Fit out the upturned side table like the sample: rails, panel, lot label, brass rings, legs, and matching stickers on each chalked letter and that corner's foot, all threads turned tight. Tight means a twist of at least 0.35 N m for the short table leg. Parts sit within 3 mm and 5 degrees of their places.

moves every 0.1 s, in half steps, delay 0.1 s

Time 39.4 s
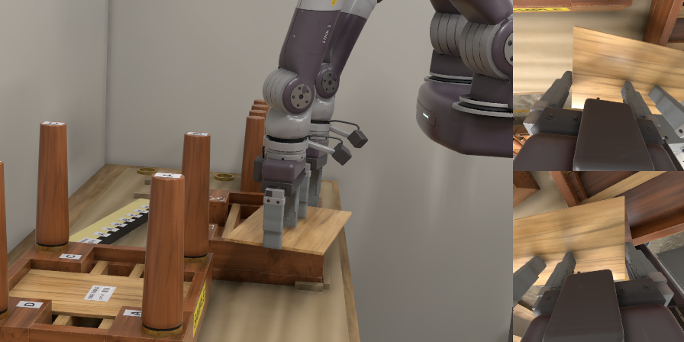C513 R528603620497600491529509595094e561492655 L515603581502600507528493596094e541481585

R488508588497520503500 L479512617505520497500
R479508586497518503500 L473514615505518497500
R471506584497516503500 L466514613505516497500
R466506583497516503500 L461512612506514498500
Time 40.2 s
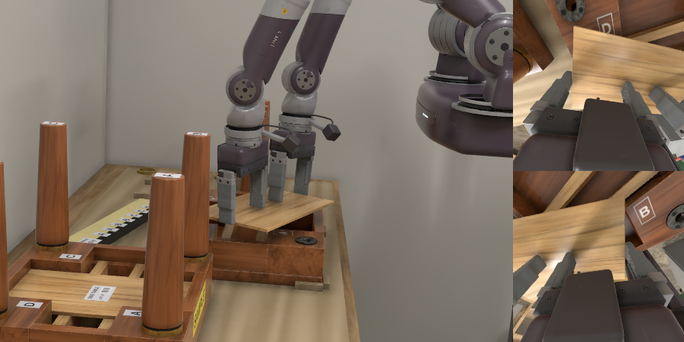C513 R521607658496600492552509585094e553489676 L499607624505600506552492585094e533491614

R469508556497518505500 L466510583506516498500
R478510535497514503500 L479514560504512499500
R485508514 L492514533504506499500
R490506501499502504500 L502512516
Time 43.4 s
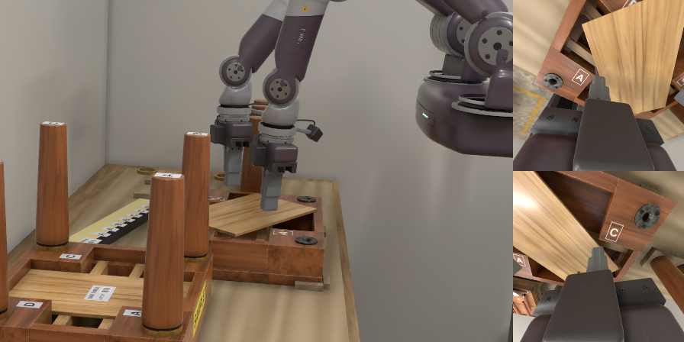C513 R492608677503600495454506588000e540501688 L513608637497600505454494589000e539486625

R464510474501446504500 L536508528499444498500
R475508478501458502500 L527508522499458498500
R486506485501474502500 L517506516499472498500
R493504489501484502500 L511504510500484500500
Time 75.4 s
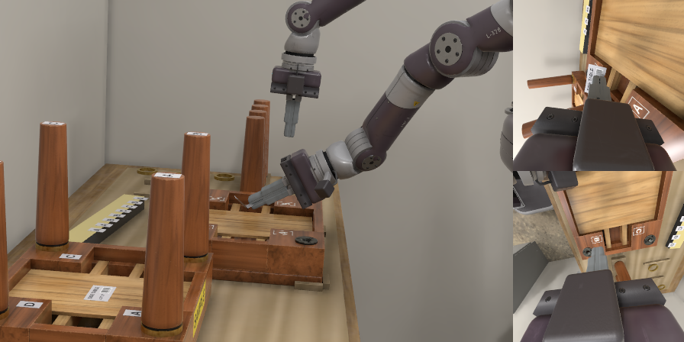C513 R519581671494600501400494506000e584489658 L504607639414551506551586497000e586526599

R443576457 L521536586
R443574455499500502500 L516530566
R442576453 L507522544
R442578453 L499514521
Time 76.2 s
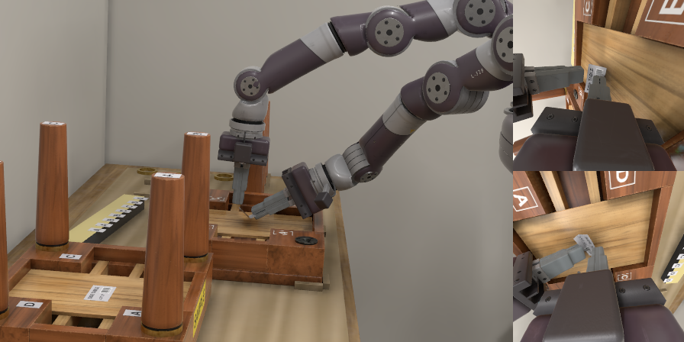C513 R496612656494600500400494506000e563523651 L506616657414551506551586497000e588542610

R499514496 L501498498
R501508498
R503506497
R501502498
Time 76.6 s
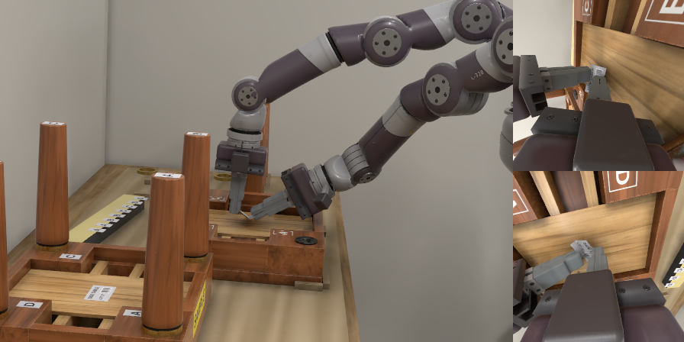C513 R496615655493600500400493506000e562528651 L506617657414551506550586497000e588543610

R501500498
hold
hold
hold
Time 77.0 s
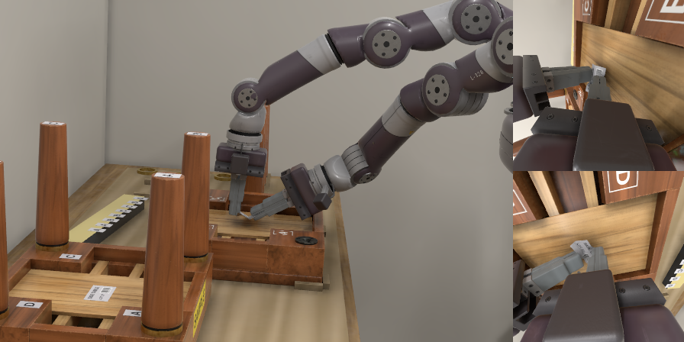C513 R496616655493600500400493506000e562528651 L505617657414551506551586497000e588543610

hold
hold
hold
hold
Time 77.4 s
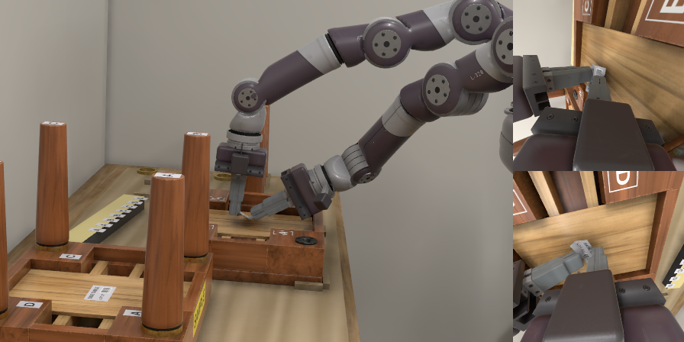C513 R496616655493600500400493506000e562528651 L505617657414551506551586497000e588543610

hold
hold
R498492501
R494486502
R495484503 L502498499505504495500
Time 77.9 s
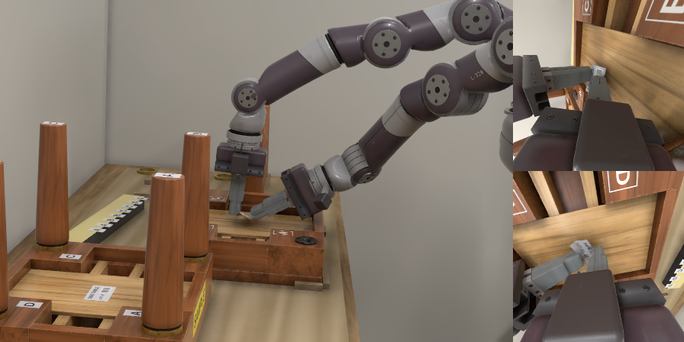C513 R495616655493600500400493506000e562528651 L505617657414551506551586497000e588543610

R499488504502498499500 L504498501510510489500
R501492504 L505498503514514484500
R502496501 L504498501520518480500
L504498501519518478500
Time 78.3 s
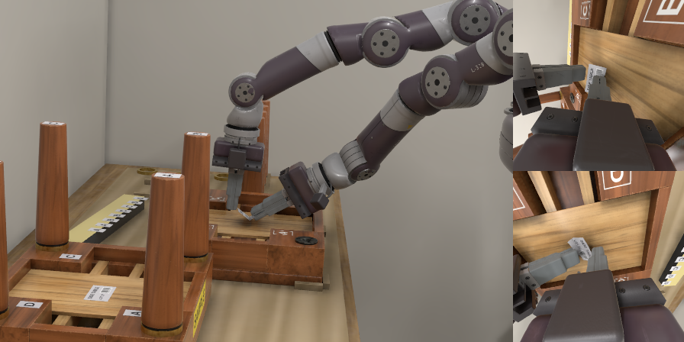C513 R494614656493600501400493505000e562528651 L506617657418556514556583499000e586539608

L504498501517518479500
L505498503514514482500
L506498500511510487500
L504498499
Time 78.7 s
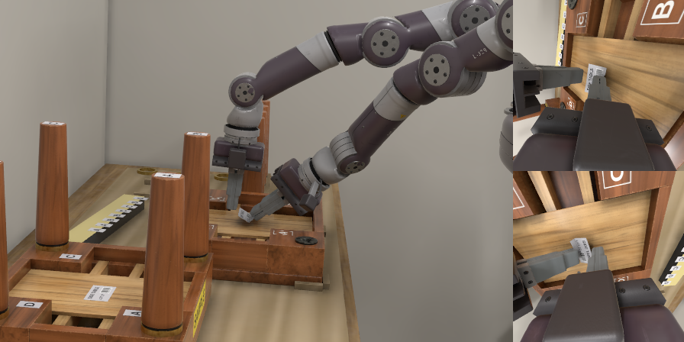C513 R494614657493600501400493505000e562528651 L506617658430564530567574501000e583534602

hold
hold
hold
hold
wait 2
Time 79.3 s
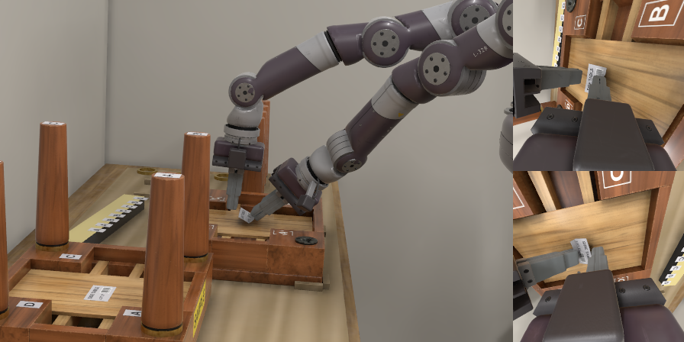C513 R494614657493600501400493505000e562528651 L507617658432565533570572501000e583534601

hold
R510500499500502500500 L501500498
R516502498 L501502498
R520504497 L503502497500502500500
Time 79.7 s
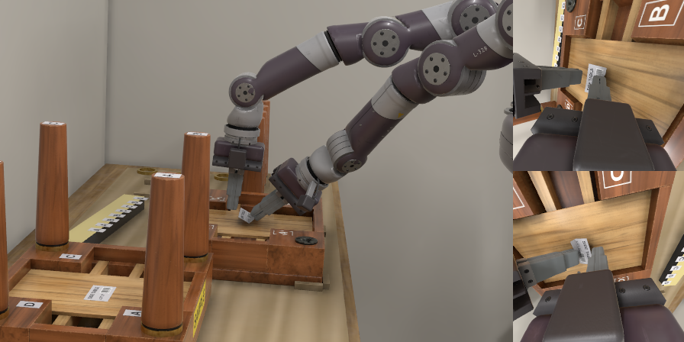C513 R495614657493600501400493506000e562528651 L507617658432565533570572501000e583534601

R518504497 L503502497
R514506496
R508508498
R501508498
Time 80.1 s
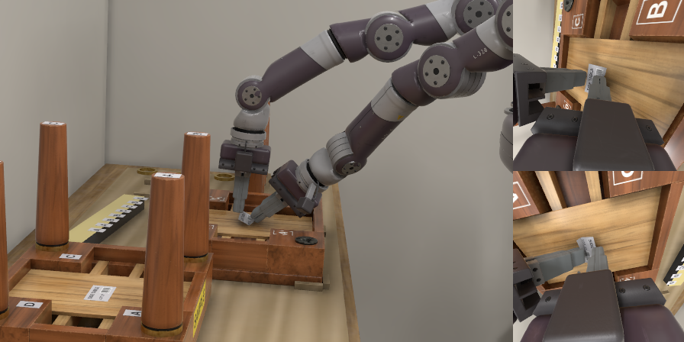C513 R498615657493600501400493506000e563526651 L507618658432566534570572500000e583535600

R498508499 L501498498
R499508498
R499508498
R501506498
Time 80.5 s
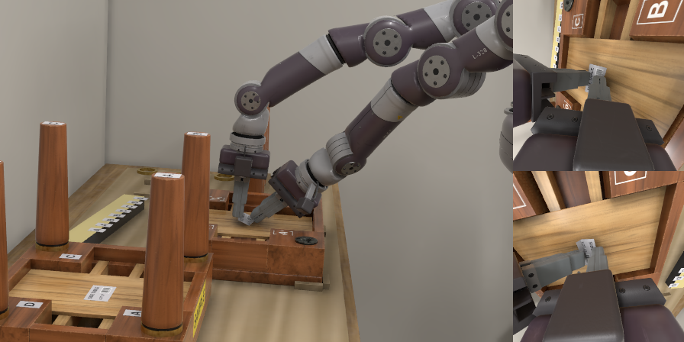C513 R497618657493600501400493506000e563528651 L507618658432566534570572500000e583535600

R501504498
R502502499
hold
hold
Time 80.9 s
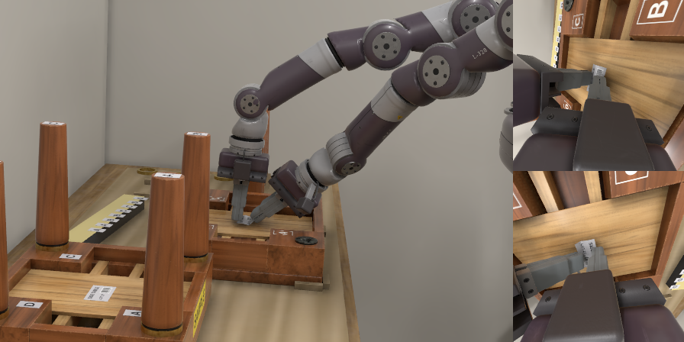C513 R497619657493600501400493506000e562529651 L507618658432565534570572500000e583535600

R503498497
hold
hold
hold
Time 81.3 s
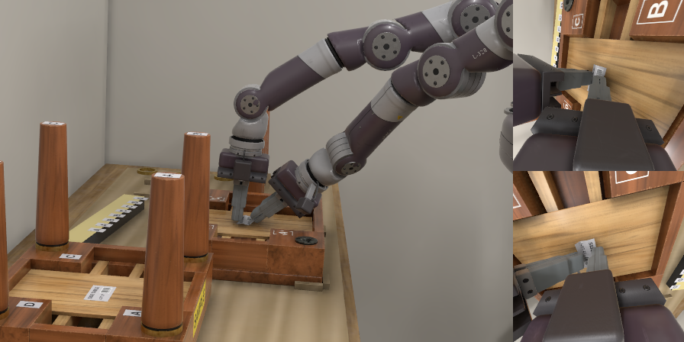C513 R497619657493600501400493506000e562529651 L507618658432566534570572500000e583535600

hold
hold
hold
hold
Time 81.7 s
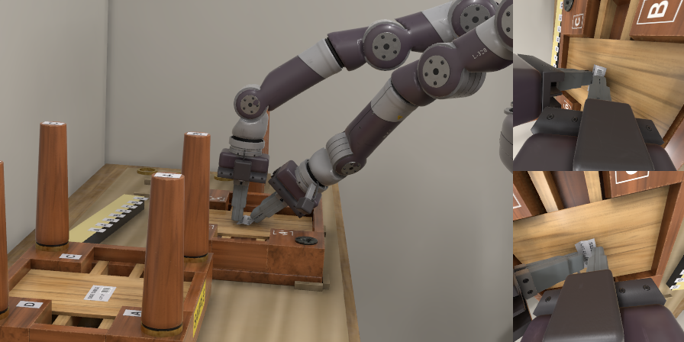C513 R497619657493600501400493506000e562529651 L507618658432566534570572500000e583535600

R502500499
R502502499 L501500498
R502504499e496502501
R503504497e494498500
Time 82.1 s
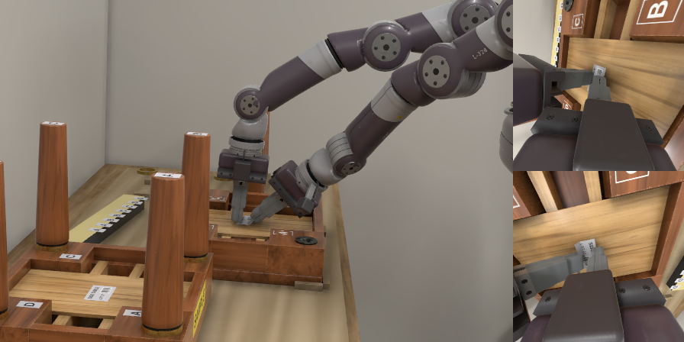C513 R497620657493600501400493506000e562530651 L507618658432566534570572500000e583535600

R503504497e494500500
R503504497
hold
R503504497 L501498498501500502510
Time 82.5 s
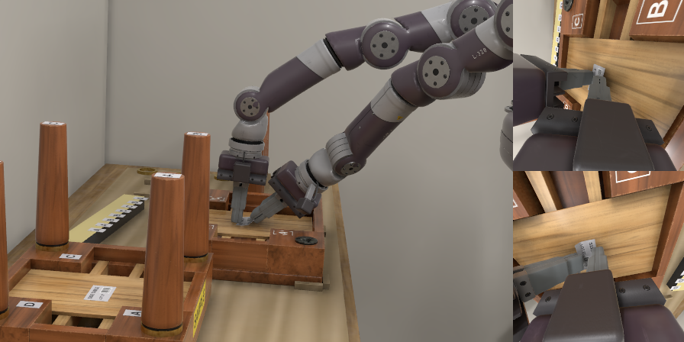C513 R497620657493600501400493506000e561529651 L507618658432566534570572500000e583535600

L501498498501500502507
hold
L503498497
L501494498
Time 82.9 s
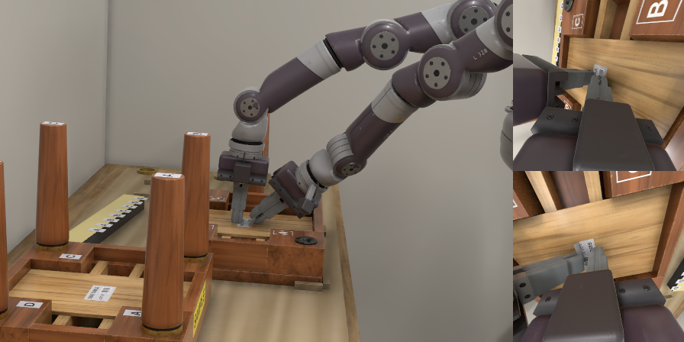C513 R497620657493600501400493506000e561529651 L507618658432565534569572500004e583535600

L505494497
L509494495
R501504498 L513492493
R501506498 L514490492
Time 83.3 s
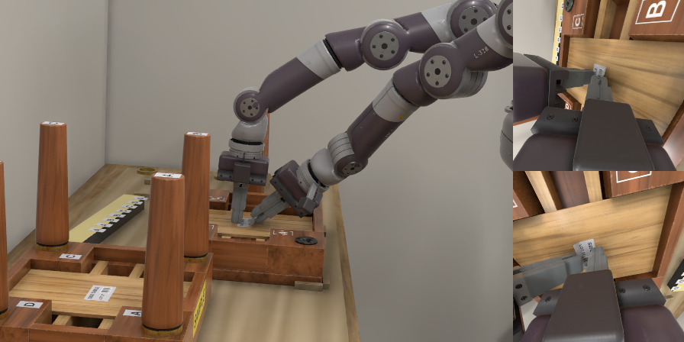C513 R497620657493600501400493506000e561529651 L507618658432565534569572500004e584534600

L518488489
L520486489
R503500497 L524484488
R503494497 L529484484
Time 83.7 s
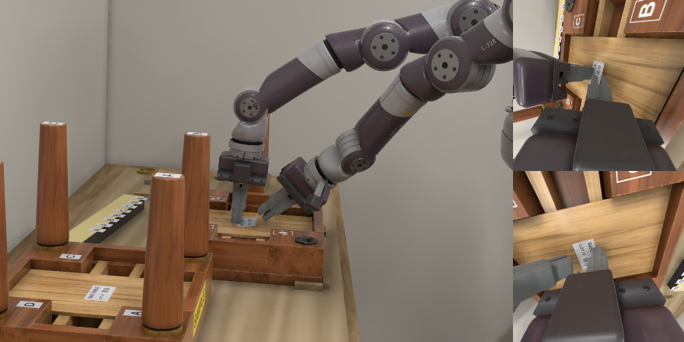C513 R497621657493600501400493506000e561530651 L511615656432565534569572500004e586531599

R506488498 L529484484
R508482498 L526484487
R514484496 L516488492
R518490497
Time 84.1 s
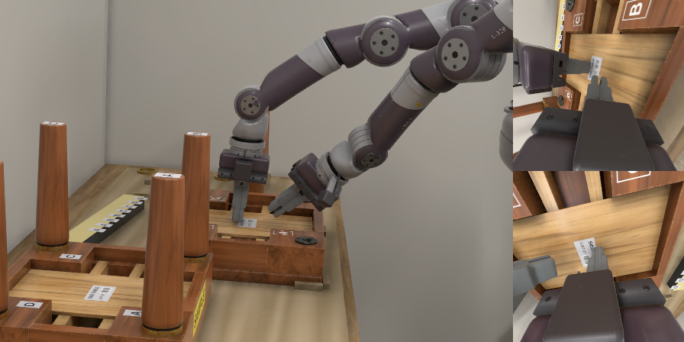C513 R498619657493600501400493506000e562527651 L516613654432565534569572500004e590527596

R518498497
R514502498
R508506498
R503508497
